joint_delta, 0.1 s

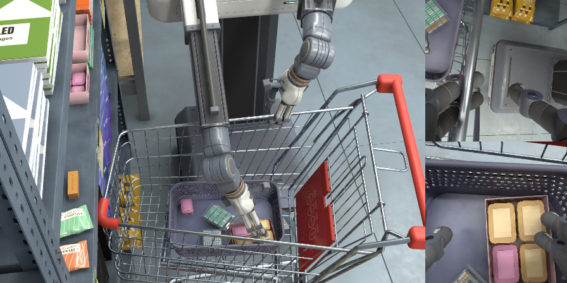R joints -1 61 222 27 -64 -13, 607 -61 625, -1 41 -91, 100 2 0, 88, tips 0 -54 145, 12 53 147, -12 48 148. L joints -11 76 14 23 -83 12, 419 1 833, -18 -35 -92, -98 -4 21, 25, tips 0 21 145, 12 -20 147, -12 -20 146. Torso joints 654. Camera 1496 -273 1913, -67 7 -73, 12 99 -1

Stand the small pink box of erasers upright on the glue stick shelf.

R502503505496500501502t500500500i500500500m500504499 L503499500498500502501t500500500i500499500m500500500
